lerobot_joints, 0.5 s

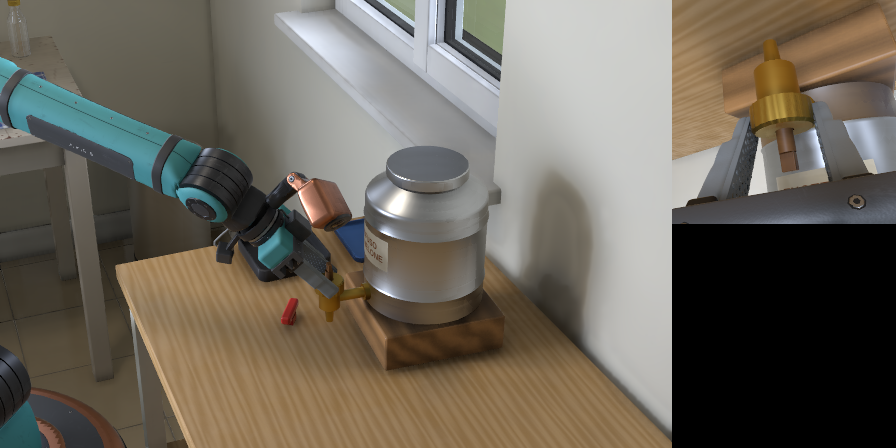R joints 17 -10 116 27 35 -39, 679 -125 965, 69 7 -72, -9 100 0, 42. Camera 767 -1520 1843, -5 87 -49, 100 5 -1
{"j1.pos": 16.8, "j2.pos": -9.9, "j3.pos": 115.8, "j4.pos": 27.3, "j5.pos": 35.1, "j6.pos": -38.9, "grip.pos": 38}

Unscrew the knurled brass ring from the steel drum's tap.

{"j1.pos": 25.9, "j2.pos": 0.1, "j3.pos": 106.0, "j4.pos": 47.1, "j5.pos": 72.1, "j6.pos": -94.9, "grip.pos": 29}
